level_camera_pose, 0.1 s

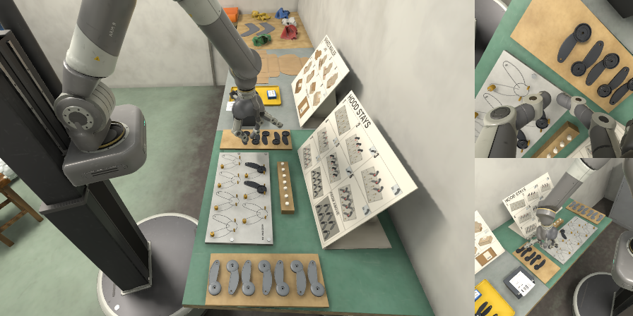R 11 591 754, 2 100 1, 85 -2 52, 7, tips 0 -16 176, 30 125 157, 0 14 178, -30 125 157. Base. Camera 1485, -4 68 73, 100 6 0
R503648438502600501585498552007t500500500i500500500m500500500r500500500 B500500500

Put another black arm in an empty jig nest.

R501647449502600501597498525007
